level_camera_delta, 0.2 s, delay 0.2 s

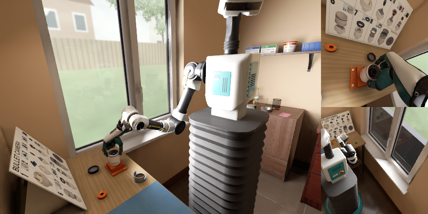R -260 436 681, 0 100 -1, -99 0 -15, 32, tips 15 14 124, 15 77 125, 7 45 63, -10 42 56, -22 42 51. Base. Camera 520, -1 28 96, 100 5 0

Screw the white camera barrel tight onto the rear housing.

R500500500501590500485t502520497i502480496m500500500r500501500l501500501 B500500500
